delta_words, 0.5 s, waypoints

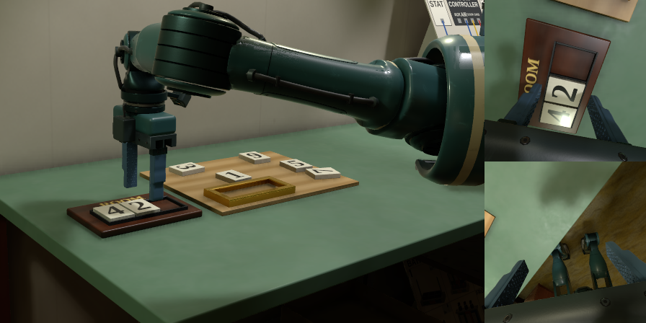R 480 104 1183, 0 100 0, 100 0 -1, 110. L -140 331 1028, 0 100 0, 64 0 -77, 66. Base. Camera 385, 1 27 96, 100 -5 0

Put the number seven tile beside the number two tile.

R right 0 L right 146 up 17 away 119 ccw 31 B500500500
